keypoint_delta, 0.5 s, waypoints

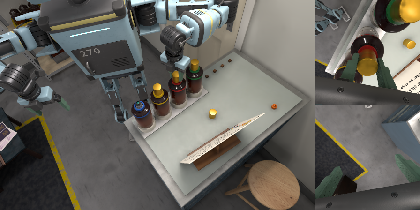R -516 625 389, 0 100 0, 99 0 13, 110. L -9 677 551, 0 100 0, 82 0 -57, 36. Base. Camera 910, -12 85 51, 99 14 0

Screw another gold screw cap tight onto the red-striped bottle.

R501500500500499499500500499 L501500499474501525526501476 B500500500
